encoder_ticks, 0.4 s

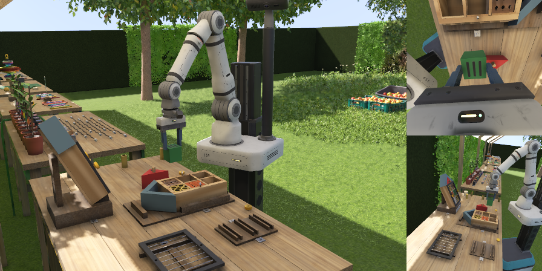R joints 7 9 130 -1 41 -72, 424 -46 173, -2 -1 -100, 91 -41 -1, 56. Torso joints 496. Base. Camera 1599 877 594, -81 -53 -25, -54 84 -2
2127,2155,3531,2038,2517,1230,56,496,0,0,2048

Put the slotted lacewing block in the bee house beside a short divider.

1984,2225,3429,2052,2545,1377,46,496,0,0,2048
